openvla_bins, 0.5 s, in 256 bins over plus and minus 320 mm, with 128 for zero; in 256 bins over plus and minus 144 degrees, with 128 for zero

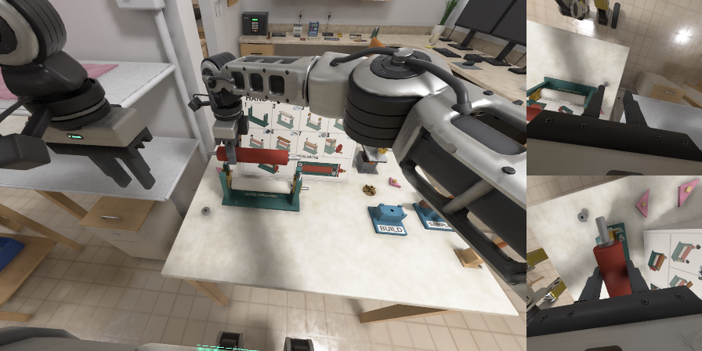R -81 -60 506, 0 67 74, 10 -74 67, 41. L -218 7 307, 0 67 75, -100 -7 6, 34. Base. Head 4 48. Camera 541, 0 -67 -74

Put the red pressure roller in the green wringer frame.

136 133 133 128 128 128 71 128 128 128 128 128 128 78 128 128 128 128 128
